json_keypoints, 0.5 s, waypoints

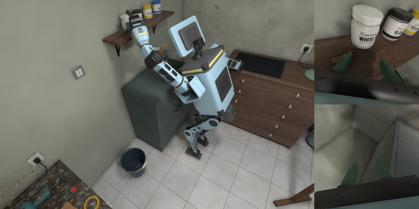R 290 -544 820, 52 -15 -84, -52 73 -45, 46. L 648 125 1470, 71 -51 -49, -58 -82 1, 72. Camera -356 1121 1949, 46 -54 -70, -82 -57 -9
{"right": {"points": [226.9, -525.9, 920.7, 306.7, -567.5, 834.8, 272.8, -519.8, 805.2]}, "left": {"points": [562.3, 186.3, 1528.4, 621.1, 87.9, 1470.3, 674.3, 163.0, 1469.8]}}

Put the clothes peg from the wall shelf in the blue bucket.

{"right": {"points": [226.9, -525.6, 921.1, 306.7, -567.2, 835.2, 272.8, -519.5, 805.6]}, "left": {"points": [554.1, 160.4, 1528.4, 639.6, 80.8, 1469.7, 669.0, 180.6, 1469.3]}}
